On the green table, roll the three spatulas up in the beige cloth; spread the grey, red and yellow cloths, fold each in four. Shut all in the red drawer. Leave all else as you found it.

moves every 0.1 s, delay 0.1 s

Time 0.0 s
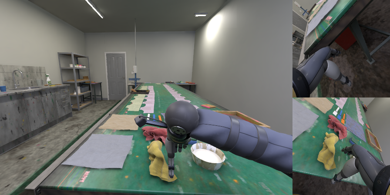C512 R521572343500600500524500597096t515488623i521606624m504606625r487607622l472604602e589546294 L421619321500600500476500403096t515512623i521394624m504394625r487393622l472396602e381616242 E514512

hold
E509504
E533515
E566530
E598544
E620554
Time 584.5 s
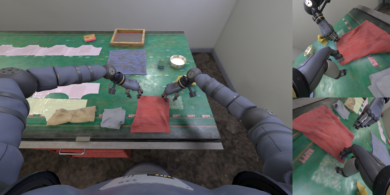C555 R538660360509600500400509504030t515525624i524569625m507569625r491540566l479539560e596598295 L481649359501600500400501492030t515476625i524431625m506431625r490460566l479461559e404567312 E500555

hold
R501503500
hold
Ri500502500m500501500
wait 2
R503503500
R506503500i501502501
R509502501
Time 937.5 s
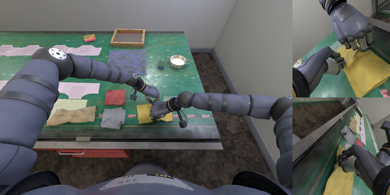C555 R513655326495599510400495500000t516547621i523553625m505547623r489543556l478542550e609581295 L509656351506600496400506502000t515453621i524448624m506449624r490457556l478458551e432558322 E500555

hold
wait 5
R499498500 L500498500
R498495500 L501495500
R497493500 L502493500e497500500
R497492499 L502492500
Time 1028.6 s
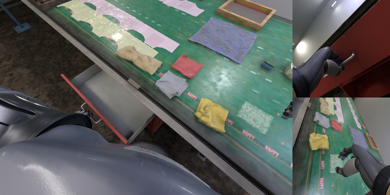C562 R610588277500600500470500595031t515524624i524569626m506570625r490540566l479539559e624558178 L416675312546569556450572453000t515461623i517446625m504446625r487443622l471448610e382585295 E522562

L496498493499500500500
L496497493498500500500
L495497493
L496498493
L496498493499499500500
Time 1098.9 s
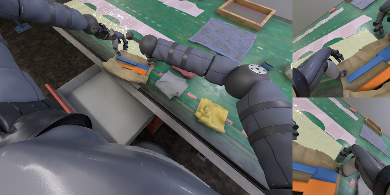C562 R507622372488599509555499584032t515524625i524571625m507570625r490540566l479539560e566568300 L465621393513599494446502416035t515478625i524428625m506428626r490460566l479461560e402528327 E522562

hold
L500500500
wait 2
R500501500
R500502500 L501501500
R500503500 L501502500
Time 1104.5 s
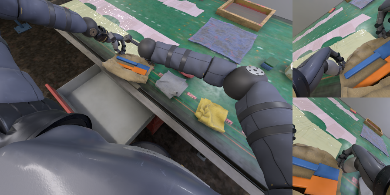C562 R506623371488599511554497584000t516543622i524554625m506557624r490543556l478542551e566570300 L464623391513599494446502416000t515456622i523446624m506445623r490457557l478459551e401527327 E522562

R500498500 L500497501
R501496501t502514495 L501495501
R502495501t501511496i498492497m500494497 L502494501t501494498i499505498m500503499r500499499
R502495501t501505499i499495499m500497499 L502494501t501499500i500503500m500500501l500499499
R502495501t500503499i499496499m500498499 L501494501
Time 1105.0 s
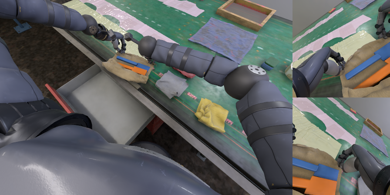C562 R506621371488599510554498584000t515543623i524553625m506556624r490543556l478542551e566569300 L465621391513599494446502416000t515457622i523446625m506446624r490457556l478458551e401527327 E522562

R501495501m500497499 L500496501t501498499m500501500
R500496501t501505498i499495498 L501497501t501496499i499503499m500502499
L501498501
R501500500
hold
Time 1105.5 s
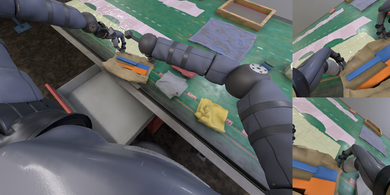C562 R507619371488599510554498584000t515542623i524552625m506555624r490543556l478542551e566568300 L465619392513599494446502416000t515457622i523447625m506447623r490456556l478458550e401527326 E522562

hold
hold
R499498499 L499498499500500499500i499504499
R498497497501501500500 L498496497501499499500
R497495496502501500500 L497493496501499498500
R497495494503500500500 L496492494502499498500t501496499m500501500
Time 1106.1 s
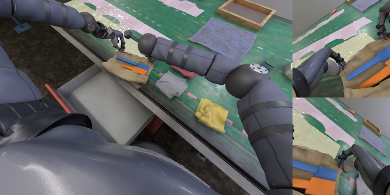C562 R506618370488599511555497584000t515542623i524552625m506555624r490543556l478542551e566568300 L465618391514599495446503416000t515457623i523447625m506447623r490456556l478458550e400526325 E522562

R496495494504500499500 L495494493502499497500
R495496493504501499500 L495495493503500497500
R494497493505501499500 L492496493504499496500m500501500e489499489
R494498492506501498500 L493496492504499495500e487502488
R494498491506501497500 L493498491504499495500t501496499e481511485
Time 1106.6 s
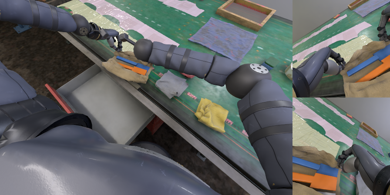C562 R503616367490598520556489582000t515542623i524552625m506555624r490543556l478542551e567568300 L461615388521598501448512415000t515457623i523447625m506447624r490456556l478458550e395524320 E522562

R494498491507502497500 L494498491505499495500e476520482
R493499492507502498500e495509499 L494499491505499495500i499504498e475527481
R493500492506501498500e495514497 L494500493504499496500t501495498m500502499
R494501492505501498500e494512498 L495501493504499496500
R494501491505501498500e493510498 L496501493505499496500
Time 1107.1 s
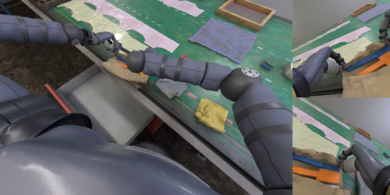C562 R500615363496594533557476578000t515542623i524552625m506555624r490543556l478542551e564572299 L458614383530595510452525416000t514457623i523448625m506448624r490456556l478458550e381538308 E522562

R494501491505501498500e493510498 L495502493505499497500
R494501491505501497500e493509498 L495502493504499497500
R495501493504501498500e493509498 L496502495503499497500
R497501495502501499500e495510497 L498502496502499498500
R499501497501501499500
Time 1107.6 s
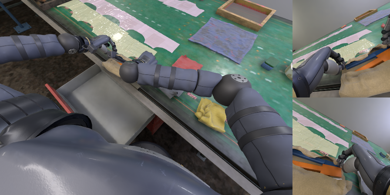C562 R497616359500592540557468575000t515542623i524552625m506555624r490543556l478542551e561576298 L456615381535592517455533417000t515457623i523448625m506448624r490456556l478458550e375550301 E522562

hold
hold
hold
R499500499500499500500 L499500499501500500500
R498500497e500507497 L498500498
R497500495501499500500e499511496 L498501497
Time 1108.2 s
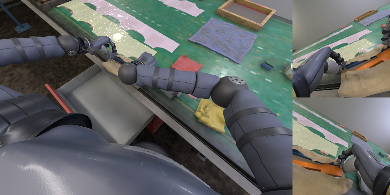C562 R497616358500592540557467575000t515542623i524552625m506555624r490543556l478542551e560578297 L456615380535592518456534417000t515457623i523448625m506448624r490456556l478458550e374552299 E522562

R497501494501499500500e499510496 L498501496501500500500
R497501494501498499500 L498501496501500499500
R496501494 L497501496
R496501494501498500500 L497501496501500500500
R496501494501498500500e499508497 L498501496501500500500
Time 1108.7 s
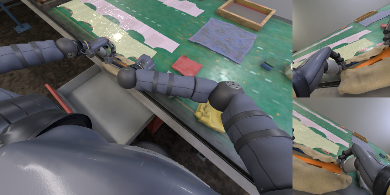C562 R495616356500591541555465576000t515543623i524551624m506555624r490543556l478542551e559582296 L454616378536591520456535417000t515457623i523448625m506448624r490456556l478458550e373557295 E522562

R496501494e498510496 L498501496
R496501494500498499500e498509496 L498501496501500500500
R497500495501498499500 L498501497
R498500496 L499501497
L500501498500500499500
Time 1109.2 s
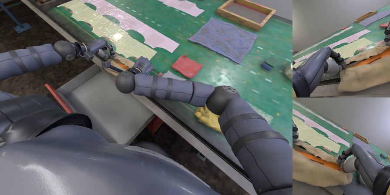C562 R493617353500590543552464577000t515543623i524550624m506555624r490543556l478542551e559586294 L453616377536591521456537418000t515457623i523448625m506448624r490456556l478458550e372561291 E522562

L500500500
hold
hold
R499500498499499501500 L500500499499500501500
R499500497498499501500 L499500498498500502500
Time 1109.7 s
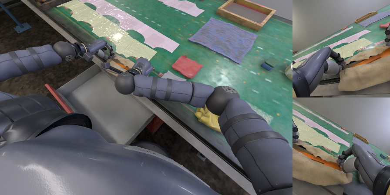C562 R492617352500590543552464577000t515543623i524550624m506555624r490543556l478542551e559586294 L453616376537590521456537418000t515457623i523448625m506448624r490456556l478458550e372561290 E522562

R499501497497498501500 L499501498497500502500
R498501497497498502500 L499501498497501502500
R498501497497498502500 L499501498497501502500
R499500497498499501500 L500500498
R499500498 L500500498499500501500
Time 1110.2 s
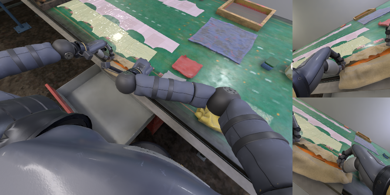C562 R491617350495592538550469581000t515543623i524550624m506555624r490543556l478542551e560587294 L452617375534593516454531417000t515457623i523448625m506448624r490456556l478458550e372559291 E522562

R500500499499500500500 L500500499
R500500500
hold
Rt501504499i499499500 Lt501496499m500501500l500501501
Rt500499500i500502501m500501500r500499502l500500501 Lt501500500i500499500m500498501r500501502
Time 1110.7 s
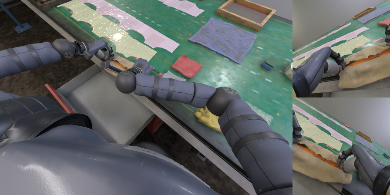C562 R491617350495593537550470581000t515543623i524550624m506555624r490543556l478542551e559587294 L452617375533593516454530416000t515457623i523448625m506448624r490456556l478458550e372559291 E522562

Rt500491501i501509501m500506501r500498506l500499503 Lt501509501i501492501m500492501r500502506l501502505
Rt500486502i501512501m500509501r500497507l501497506 Lt500514502i501487501m500488501r500504507l501503506
Ri500512501m500508501r500499507l501498506 Lt500513502m500490501r500502507l501502507
Rt500493501i499507500 Lt500508501r500501505
Rr500500502l500500503 Lm500498500r500500502
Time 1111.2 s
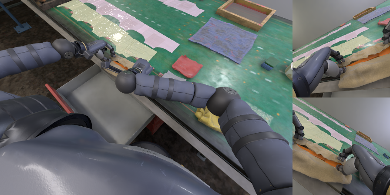C562 R491617350495593537550470581020t515530625i524564626m506565625r490540564l479539558e559587294 L452617375533593516454530416020t515470625i524435626m506435625r490460565l479461559e372559291 E522562

Rr500500502 Lr500500501
Rt500499500
hold
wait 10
R500495500498499501500 L499496501498501502500
R501490499496499503500 L498491501495502503500
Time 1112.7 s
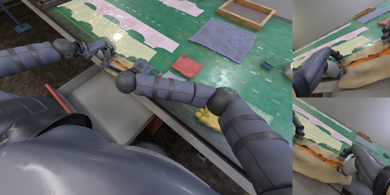C562 R491617350495593537550470581021t515529624i523565625m506565625r490540566l479539560e559587294 L452617375533593516454530416022t515472625i524435626m506435625r490460566l479461559e372559291 E522562

R502486499494498504500 L499487502493504504500
R503484499492498504500e508487505 L499484502493505505500
R504484499492498504500e511479508 L499483504493505505500
R506484499493498504500e513479507 L498484505493505504500
R509485499494498505500e516480505 L498485506493506504500
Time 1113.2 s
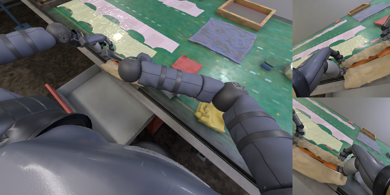C562 R492610349488596525549484586022t515529624i523565625m506565625r490540566l479539560e563581296 L451610376526596502446517417022t515472625i524435626m506435625r490460566l479461559e373554296 E522562

R512486499495498505500e519479504 L499486508493507503500
R515486499495499505500e522480502 L499487509494507503500
R516487499495499505500e523481500 L499487510494507503500
R515489499497499504500e521485498 L499489509495506502500
R512492499498499503500e516489498 L500492507497505501500
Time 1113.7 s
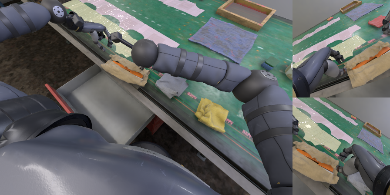C562 R498602348478596515547497588022t515529624i523565625m506565625r490540566l479539560e574570297 L450602379519597487435503424022t515472625i524435626m506435625r490460566l479461559e378544305 E522562

R506496499e508494499 L500496504
hold
hold
R500501500
hold
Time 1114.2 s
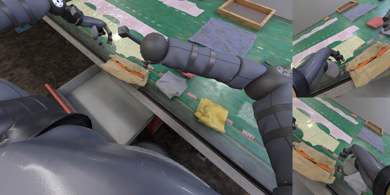C562 R501600348475596513547500589022t515529624i523565625m506565625r490540566l479539560e578567297 L450600381518597484432500427022t515472625i524435626m506435625r490460566l479461559e380541308 E522562

R501500500
hold
R501500500
hold
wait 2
R498501495t500495500i500505500m500505500
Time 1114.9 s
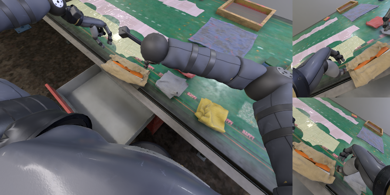C562 R501601348476596513547500589022t515529624i523565625m506565625r490540566l479539560e579567297 L450601381518597484432500427022t515472625i524435626m506435625r490460566l479461559e380541308 E522562

R497504491499502499500
R495507488498503498500
R494508486498503498500e492497503
R494509486499503498500e493496503
R495510487499503498500e491501502
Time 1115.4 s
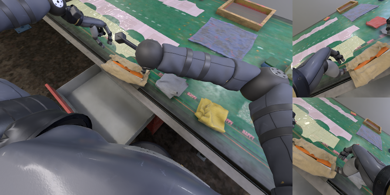C562 R500603343478597512550501587031t515524624i523570625m506570625r490540566l479539560e576568297 L450601381518597484432500427022t515472625i524435626m506435625r490460566l479461559e380541308 E522562

R495512489499503498500
R496512491499502498500
R497512493
R497512495
R498514497499500500500
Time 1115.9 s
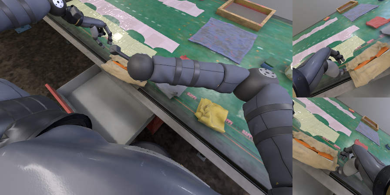C562 R497610337482598512553500585031t515524624i523570625m506570625r490540566l479539560e572570298 L450601381518597484432500427022t515472625i524435626m506435625r490460566l479461559e380541308 E522562

R499514499
R499515500
R499516500
R498513501e498503500
R499510501
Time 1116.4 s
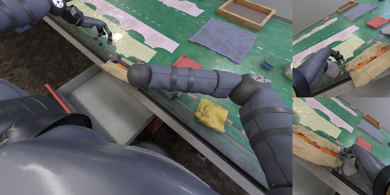C562 R496618337482598511553501585031t515524624i523570625m506570625r490540566l479539560e571575297 L450601381518597484432500427022t515472625i524435626m506435625r490460566l479461559e380541308 E522562

hold
R500501500
hold
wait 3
R499499500
hold
